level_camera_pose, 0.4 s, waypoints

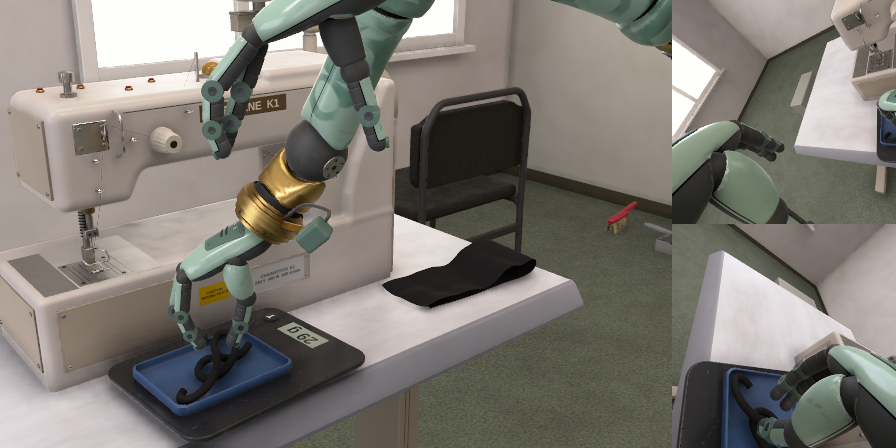R -113 346 647, 1 100 -1, -100 1 -1, 18, tips 13 24 104, 18 55 105, 4 55 105. L -23 117 487, 0 100 0, 100 0 3, 81, tips 13 10 103, 18 -89 104, 3 -89 105. Camera 420, 0 34 94, 100 0 0
R472587412501600499400501499018t500500500i500500500m500500500 L494529372500600500600500503081t500500500i500500500m500500500

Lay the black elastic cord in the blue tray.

R478573405501600499400501499077t500468500i500532500m500530501
